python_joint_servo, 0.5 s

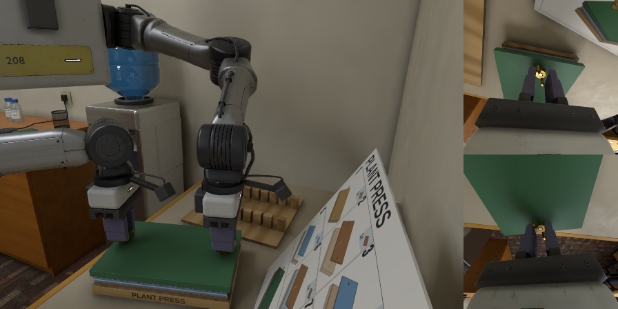R joints 56 15 -80 92 -123 91 30, 463 4 81, 0 0 -100, 69 -72 0, 17. L joints 77 20 -104 66 85 -69 -90, 613 133 83, 0 1 -100, 66 -75 -1, 20. Torso joints 413. Base. Camera 959 -150 392, -72 62 -32, 65 76 0
right.servo_j([0.969, 0.260, -1.398, 1.604, -2.147, 1.590, 0.524])
right.gripper.move(0.017)
left.servo_j([1.335, 0.354, -1.811, 1.155, 1.486, -1.199, -1.578])
left.gripper.move(0.020)
torso.move(0.413)
base.move(0.000, 0.000, 0.000)

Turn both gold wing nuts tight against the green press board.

right.servo_j([0.868, 0.235, -1.249, 1.610, -2.251, 1.694, 1.240])
right.gripper.move(0.020)
left.servo_j([1.354, 0.358, -1.829, 1.169, 1.498, -1.190, -2.359])
